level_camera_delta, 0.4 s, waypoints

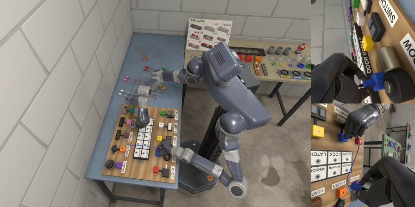R -110 1087 664, -55 81 -18, 54 19 -82, 1, tips 14 36 125, 16 59 125, 7 45 62, -10 43 56, -22 42 51. L 18 1227 551, -74 66 -11, 19 5 -98, 2, tips 16 -34 123, 17 -57 126, 7 -45 63, -10 -43 56, -22 -42 51. Base. Camera 1289, 0 79 61, 100 0 0

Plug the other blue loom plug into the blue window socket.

R500500500500500500499t502518493i503482492m500500501r500499500l500500500 L500500500500500500506t500505500i500495500m500501500r500501500l501500500 B500500500
